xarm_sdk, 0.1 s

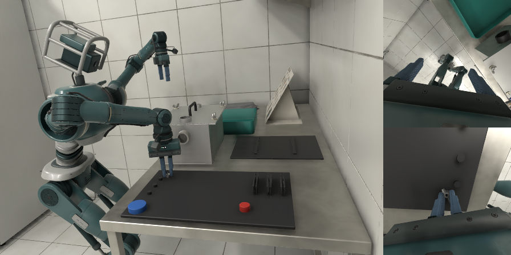R 439 -264 25, 0 0 -100, -99 -16 0, 13. L 327 330 302, 0 0 -100, 49 -87 0, 110. Base. Camera 702 -1213 464, -16 95 -27, 99 14 -10
right.set_servo_cartesian([439.0, -263.6, 24.9, 179.9, -0.1, -80.8])
right.set_gripper_position(104)
left.set_servo_cartesian([326.8, 329.6, 302.2, 179.8, 0.2, 29.5])
left.set_gripper_position(850)
base.move(0.0, 0.0, 0.0)

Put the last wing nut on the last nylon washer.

right.set_servo_cartesian([439.0, -263.1, 45.9, 180.0, 0.0, -80.8])
right.set_gripper_position(1)
left.set_servo_cartesian([326.9, 329.6, 302.2, 179.8, 0.2, 29.5])
base.move(0.1, 0.0, 0.0)
